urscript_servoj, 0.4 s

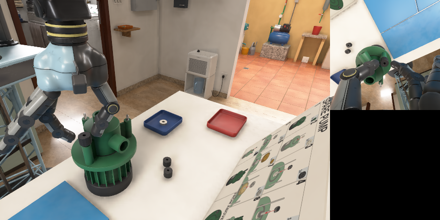R joints 17 23 4 112 -5 47 126, 627 -148 214, -3 -3 -100, -72 -70 4, 30, tips 0 -28 176, 30 125 157, 0 25 178, -30 122 159. Torso joints 565. Base. Camera 896 -412 467, -29 81 -51, 94 35 3
servoj([0.2988, 0.4066, 0.0721, 1.9501, -0.0858, 0.8156, 2.1988])
rq_move(205)
set_thumb([0.000, -0.028, 0.176])
set_index([0.030, 0.125, 0.157])
set_middle([0.000, 0.025, 0.178])
set_ring([-0.030, 0.122, 0.159])
set_torso([0.565])
set_base([0.000, 0.000, 0.0000])

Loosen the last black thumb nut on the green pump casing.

servoj([0.2632, 0.4158, 0.0281, 1.9462, -0.0550, 0.8169, 2.5004])
rq_move(204)
set_middle([0.000, 0.025, 0.179])
set_ring([-0.030, 0.126, 0.156])
set_base([0.000, 0.000, -0.0003])
